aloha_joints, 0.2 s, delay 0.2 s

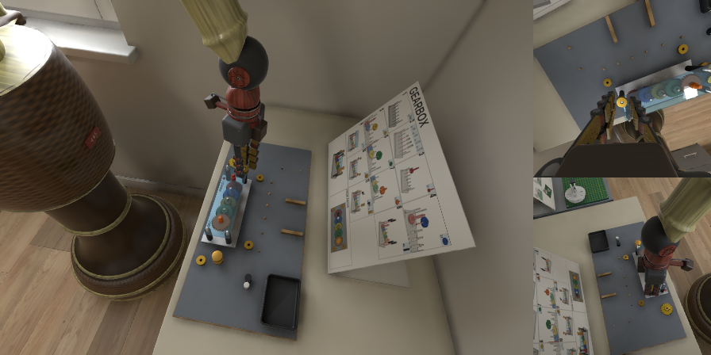R joints 3 30 38 83 0 29 20, 604 -33 96, 0 0 -100, -40 -92 0, 28. Torso joints 351. Base. Camera 661 -419 606, 0 57 -82, 99 8 6
[0.059, 0.524, 0.671, 1.445, 0.000, 0.501, 0.350, 0.21, 0.351, 0.000, 0.000, 0.000]

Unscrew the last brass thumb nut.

[0.060, 0.524, 0.671, 1.444, 0.004, 0.501, 1.317, 0.21, 0.351, 0.000, 0.000, 0.000]
